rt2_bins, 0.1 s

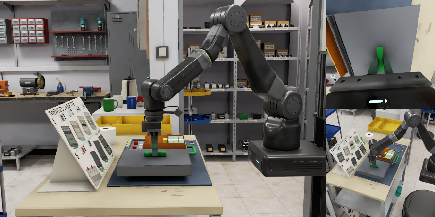R 584 201 89, 0 0 -100, 1 100 0, 16. Base. Camera 550 1384 413, 0 -99 -14, -100 0 -1

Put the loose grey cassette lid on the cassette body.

0 128 127 142 128 128 128 255 128 128 128
